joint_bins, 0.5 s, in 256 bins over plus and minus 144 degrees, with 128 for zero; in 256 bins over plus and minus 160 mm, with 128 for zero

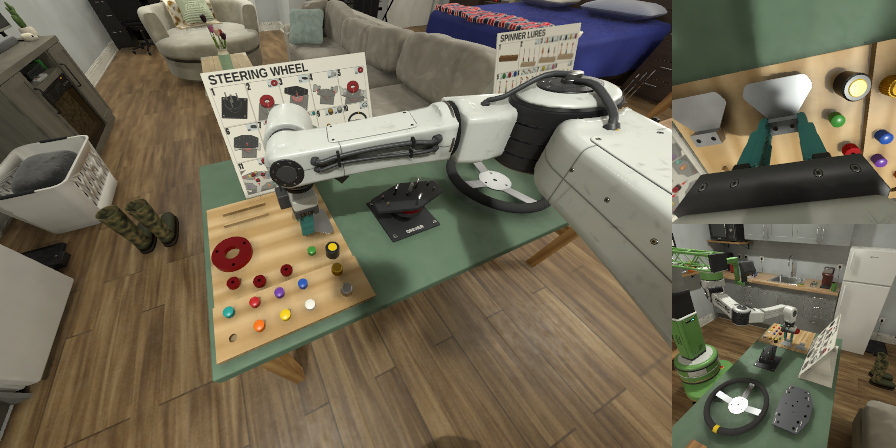R joints 34 87 -99 106 85 -82 -17, 851 105 28, 0 0 -100, -100 0 0, 37. Torso joints 384. Base. Camera 512 166 443, 58 -24 -78, -39 -92 0

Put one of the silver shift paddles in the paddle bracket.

133 134 134 132 135 124 125 73 127 128 128 128
